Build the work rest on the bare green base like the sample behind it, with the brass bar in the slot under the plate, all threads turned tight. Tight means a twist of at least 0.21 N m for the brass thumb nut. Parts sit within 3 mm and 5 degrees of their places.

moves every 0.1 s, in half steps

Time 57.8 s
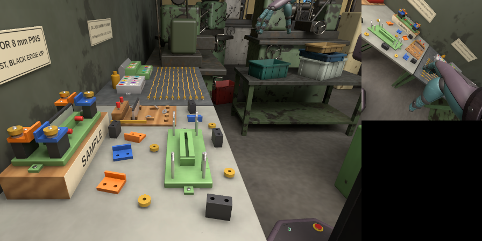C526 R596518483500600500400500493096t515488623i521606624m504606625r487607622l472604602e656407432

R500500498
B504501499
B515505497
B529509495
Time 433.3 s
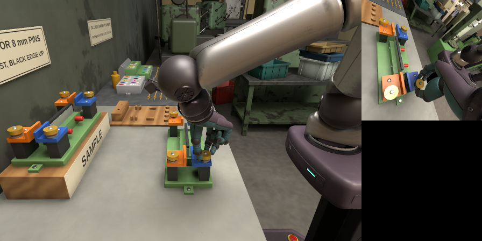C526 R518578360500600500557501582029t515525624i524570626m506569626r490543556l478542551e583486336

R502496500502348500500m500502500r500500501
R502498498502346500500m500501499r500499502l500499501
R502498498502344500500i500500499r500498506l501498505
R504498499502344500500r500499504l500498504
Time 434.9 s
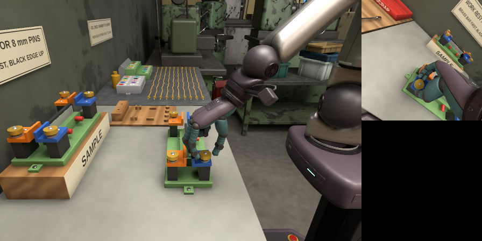C526 R519578360501600500401501487032t515524624i524571626m506570625r491540566l479539559e610468382

R502498502500468500500
R500498500500468502500
R500498502500466502500
R500498500500462502500
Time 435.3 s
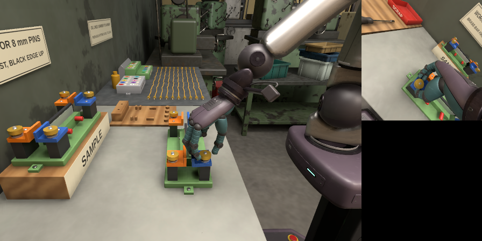C526 R519578360501600500406501467032t515524624i523571626m506570625r491540566l479539559e610468380

R500498502500450502500
R498498500500438502500
R498498500498428502500
R498496500498418502500m501501501
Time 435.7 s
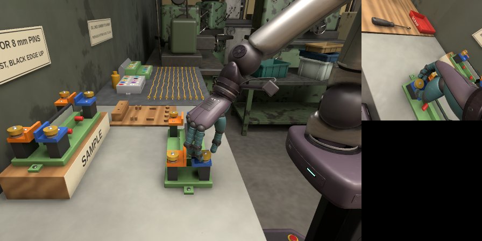C526 R519578360501600501420501440032t515524624i523571626m506570625r491540566l479539559e605469374

R498498502498396502500
R500498502498372500500
R500500502498356500500
R502500502498350498500m499499500
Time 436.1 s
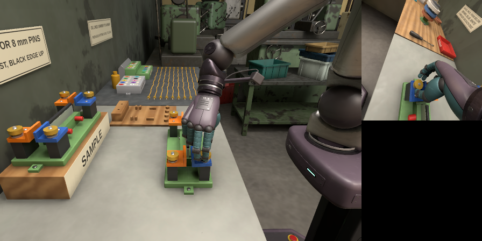C526 R518578360499600501472501404032t515523624i523571626m507571626r491540566l479539559e588473363

R503502505498348498500
R503502505498346498500e400550470
R503504505498346498500
R502504502500360498500
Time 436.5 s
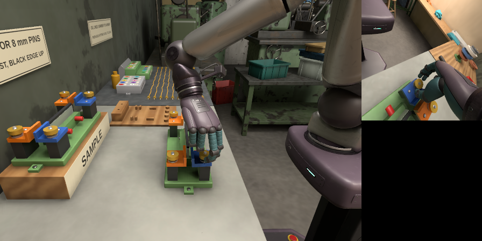C526 R518578360499600500554501416032t515524624i523571626m506570626r491540566l479539559e572480359

R502504502500404498500
R500502502500448498500
R501500504
hold
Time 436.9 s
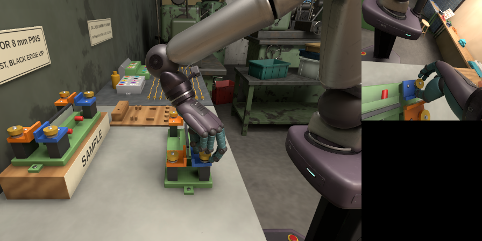C526 R518579360500600500584500445031t515524624i523571626m506570626r491540566l479539559e567483357

hold
Rt500501500i500496499m500497499
Rt500504500i500494499m500494499
Ri500494500
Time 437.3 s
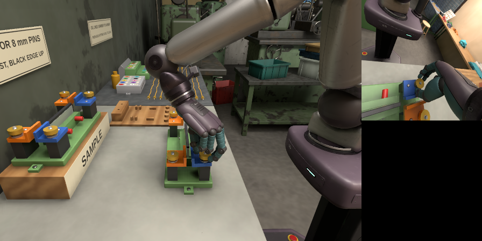C526 R518579360500600500584500446026t515526624i524567625m506567625r491540566l479539559e567484357

Rt500504500i500501500m500498500
Rt499500500i500501500
Rt500504499i500498499m500498499r500500499
Rt500509498i499494499m500495498r500500497l500501498
Rt501507498i499495499l501500497
R502498502500502500500r500500497l501501497
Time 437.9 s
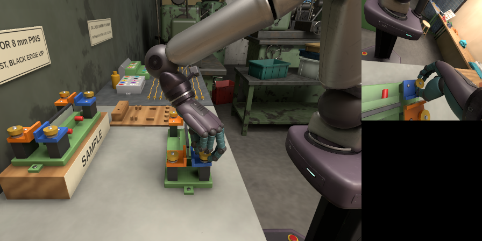C526 R518579360500600500584500446023t515528624i523566625m506566625r491540563l479539557e567484357

R502498502500534500500t501507498r500500497l501501498e508496499
R502498502500580500500l500500498
R502498502500620502500r499500497l500500498
R504498501500642502500t500508498l500500498e563460522
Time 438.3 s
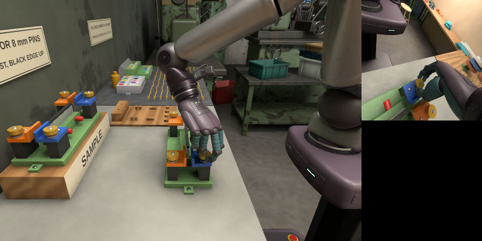C526 R518579360500600501553501415023t515528624i523566625m506566625r490540560l479540555e570482358

R502498500500650502500r500500497l500501498
R502498500498652500500i500496499m500495498r500501497l500501498
R502498500498654500500t501510498l500501498
R502498500498652502500t501511497i499496499l500501498e635456552
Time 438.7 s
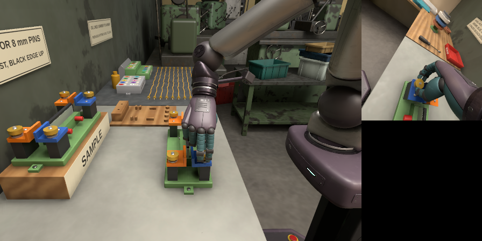C526 R518579360500600501471501404023t515528624i524565625m506565624r490541557l478541552e585474363

R504498501498638502500t501512497i499496499m500495499r500501499
R504498501498616502500
R504498501498598502500r500501499
R502500500500586500500t503512497r499501499
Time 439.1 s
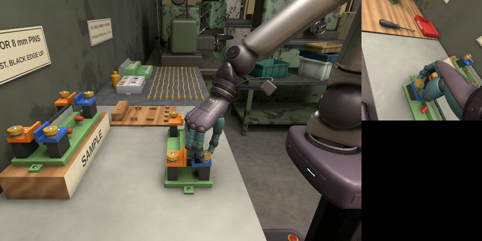C526 R519579360501600500419501442022t514528624i524565625m506566625r490542556l478542551e603469372

R502498500502568500500
R500498500502552502500
R500500500502542502500
R500500500502536502500
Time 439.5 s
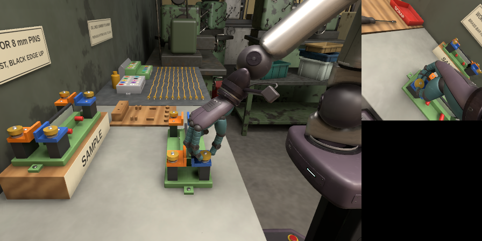C526 R519579360500600500405500469022t514529624i524566625m507566625r489542556l478542551e609468379

R500500500500536500500e507500497
R500500498500536500500
R500500498498538500500e511502455
R500498500500540500500
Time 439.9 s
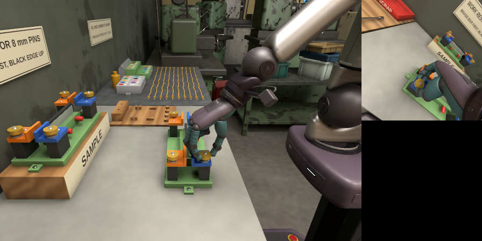C526 R519579360500600500401500486022t514529624i524565625m507566625r489542556l478542551e610468378

R500498500500552500500e529512397
R500498498500574500500t504511497r500501500e539528346
R500498498500598500500e538548316
R500498498500622500500e531574292
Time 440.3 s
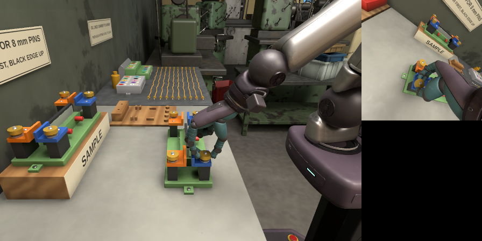C526 R519579360501600500404501528022t515529624i524566625m506566625r490543556l478542551e615472358

R498498500502638500500i499495499m500493498
R498498500502648500500
R498500500502652500500e453628322
R498500500500654500500
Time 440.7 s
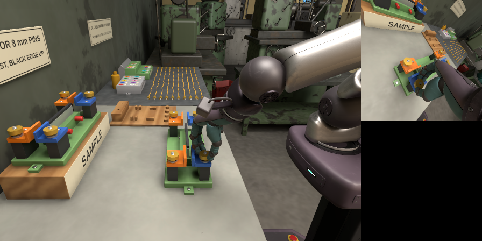C526 R518579360500600500453500588022t516528624i524565625m506566626r490543556l478542551e615489325

R498500500500656500500
R498502500500656500500
R498502500498654498500
R498502500498654498500
